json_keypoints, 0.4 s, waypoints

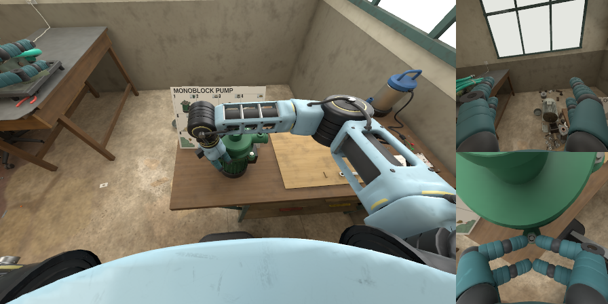R 397 17 194, 9 -9 -99, -80 -60 -2, 8, tips 19 -12 109, 19 12 109, -19 8 107, -19 -8 107. L 477 426 527, 100 4 -7, 3 -99 -14, 112, tips 19 66 131, 19 -66 131, -19 -66 131, -19 66 131. Base. Camera 122 -3 674, 53 -4 -84, -8 -100 0
{"right": {"points": [386.8, 27.5, 313.1, 408.7, 25.3, 194.3, 386.1, 8.6, 193.8], "thumb": [18.6, -12.4, 109.2], "index": [18.6, 11.9, 109.3], "middle": [-18.6, 7.9, 106.6], "ring": [-18.6, -7.8, 106.5]}, "left": {"points": [357.5, 421.2, 535.8, 479.1, 360.9, 518.1, 475.1, 491.3, 536.4], "thumb": [18.6, 66.1, 131.0], "index": [18.6, -66.1, 131.0], "middle": [-18.6, -66.1, 131.0], "ring": [-18.6, 66.1, 131.0]}, "base": [0.0, 0.0, 0.000]}

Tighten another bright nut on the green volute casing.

{"right": {"points": [379.2, 17.5, 313.9, 392.0, 16.7, 194.1, 386.6, -2.6, 195.4], "thumb": [18.6, -7.4, 109.2], "index": [18.6, 7.0, 109.4], "middle": [-18.6, 5.6, 109.2], "ring": [-18.6, -5.5, 109.2]}, "left": {"points": [357.6, 421.5, 535.7, 479.2, 361.3, 517.9, 475.2, 491.6, 536.3], "index": [18.6, -66.2, 131.0], "middle": [-18.6, -66.2, 131.0]}, "base": [0.2, 0.4, 0.000]}
